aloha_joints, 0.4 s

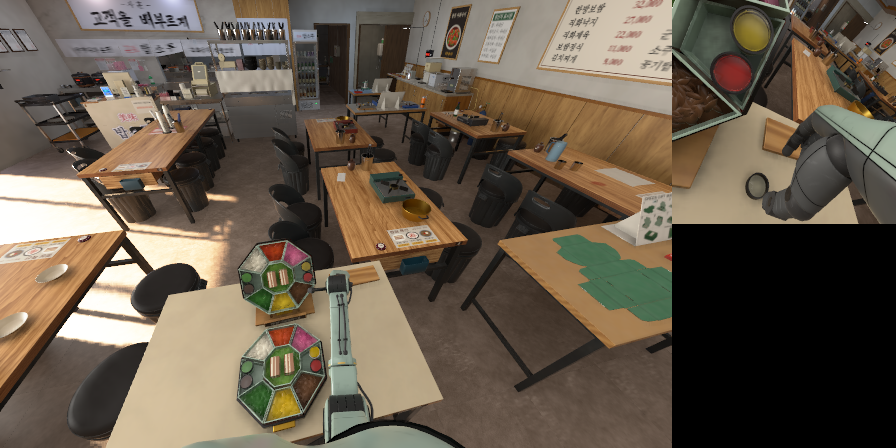R joints -41 15 85 -6 -64 9, 541 398 899, 0 0 -100, 85 53 0, 38, tips 20 17 149, 20 95 150, 8 53 90, -14 48 80. Torso joints 773. Base. Head 38 40. Camera 97 52 1764, 60 47 -64, 61 -79 0
[-0.712, 0.262, 1.488, -0.103, -1.111, 0.165, 0.33, 0.020, 0.017, 0.149, 0.020, 0.095, 0.150, 0.008, 0.053, 0.090, -0.014, 0.048, 0.080, 0.773, 0.000, 0.000, 0.000, 0.662, 0.698]

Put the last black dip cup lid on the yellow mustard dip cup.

[-0.752, 0.267, 1.470, -0.232, -1.131, 0.385, 0.33, 0.020, 0.016, 0.149, 0.020, 0.096, 0.150, 0.008, 0.053, 0.090, -0.014, 0.048, 0.080, 0.773, 0.000, 0.000, 0.000, 0.661, 0.698]
